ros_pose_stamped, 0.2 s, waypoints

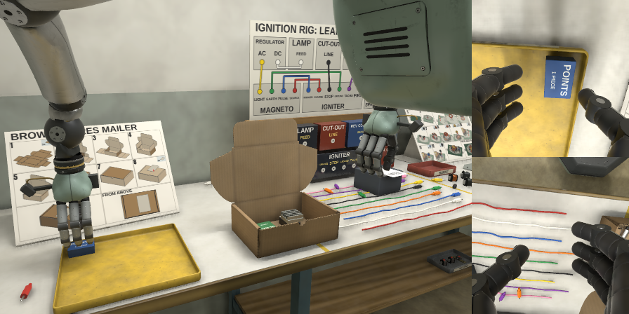R 375 -233 178, -1 0 -100, -18 98 0, 45, tips 0 -32 145, 23 31 147, 0 31 147, -23 31 147. L 551 487 64, 1 0 -100, 100 -2 1, 59, tips 0 39 145, 23 -37 146, 0 -38 146, -23 -38 146. Base. Camera -224 429 416, 89 -38 -25, -40 -92 -1
right_pose: {position: {x: 0.3748, y: -0.2325, z: 0.1781}, orientation: {x: 0.091, y: -0.996, z: 0.001, w: 0.004}}
right_gripper: {position: 0.0454}
right_thumb: {thumb_x: 0.0000, thumb_y: -0.0321, thumb_z: 0.1452}
right_index: {index_x: 0.0230, index_y: 0.0307, index_z: 0.1466}
right_middle: {middle_x: 0.0000, middle_y: 0.0310, middle_z: 0.1466}
right_ring: {ring_x: -0.0230, ring_y: 0.0312, ring_z: 0.1471}
left_pose: {position: {x: 0.5511, y: 0.4871, z: 0.0641}, orientation: {x: 0.714, y: 0.700, z: 0.005, w: 0.005}}
left_gripper: {position: 0.0594}
left_thumb: {thumb_x: 0.0000, thumb_y: 0.0392, thumb_z: 0.1447}
left_index: {index_x: 0.0230, index_y: -0.0372, index_z: 0.1461}
left_middle: {middle_x: 0.0000, middle_y: -0.0378, middle_z: 0.1463}
left_ring: {ring_x: -0.0230, ring_y: -0.0376, ring_z: 0.1460}
base: {forward: 0.0000, left: 0.0000, turn_left: 0.000}

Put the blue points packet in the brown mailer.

right_pose: {position: {x: 0.3747, y: -0.2324, z: 0.1781}, orientation: {x: 0.091, y: -0.996, z: 0.000, w: 0.004}}
right_gripper: {position: 0.0453}
right_thumb: {thumb_x: 0.0000, thumb_y: -0.0318, thumb_z: 0.1451}
right_index: {index_x: 0.0230, index_y: 0.0304, index_z: 0.1465}
right_middle: {middle_x: 0.0000, middle_y: 0.0307, middle_z: 0.1466}
right_ring: {ring_x: -0.0230, ring_y: 0.0309, ring_z: 0.1471}
left_pose: {position: {x: 0.5515, y: 0.4867, z: 0.0418}, orientation: {x: 0.714, y: 0.700, z: 0.006, w: 0.006}}
left_gripper: {position: 0.0603}
left_thumb: {thumb_x: 0.0000, thumb_y: 0.0389, thumb_z: 0.1447}
left_index: {index_x: 0.0230, index_y: -0.0371, index_z: 0.1461}
left_middle: {middle_x: 0.0000, middle_y: -0.0382, middle_z: 0.1462}
left_ring: {ring_x: -0.0230, ring_y: -0.0379, ring_z: 0.1461}
